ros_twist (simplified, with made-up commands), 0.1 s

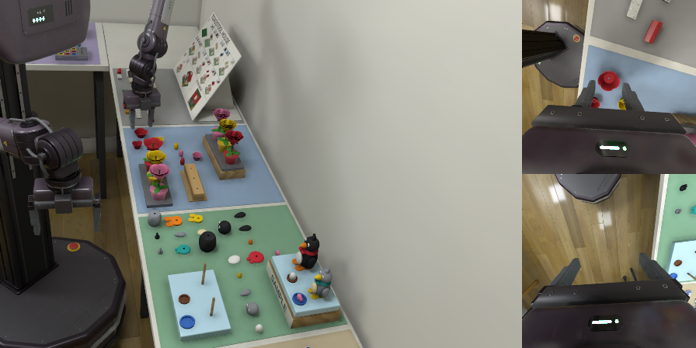R 389 -224 174, 0 0 -100, 71 71 0, 110. L 101 355 51, 0 -1 -100, 54 84 -1, 50. Base. Camera 1048 -773 975, -32 74 -59, 85 49 16

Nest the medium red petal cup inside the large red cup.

right_twist: {linear: {x: 0.000, y: 0.000, z: 0.000}, angular: {x: 0.00, y: 0.00, z: 0.00}}
right_gripper: {position: 0.110}
left_twist: {linear: {x: -0.001, y: 0.002, z: -0.078}, angular: {x: 0.00, y: 0.00, z: 0.00}}
left_gripper: {position: 0.050}
cmd_vel: {linear: {x: 0.000, y: 0.000}, angular: {z: 0.00}}
